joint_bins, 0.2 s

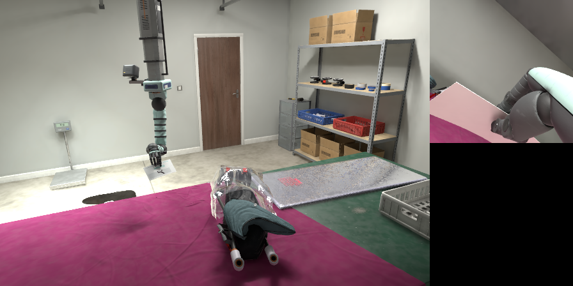R joints -101 5 113 -26 -28 12, -249 533 296, -44 63 -64, -36 53 77, 8, tips 15 40 125, 21 51 126, 5 74 124, -12 57 122, -30 57 110. Torso joints 312. Base. Camera -1089 2018 967, 28 -91 -31, -96 -28 -4

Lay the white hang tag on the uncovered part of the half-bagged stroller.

121 138 127 132 116 129 0 128 128 128 128 128 128 128 128 128 128 128 128 128 128 128 128 128 128 128
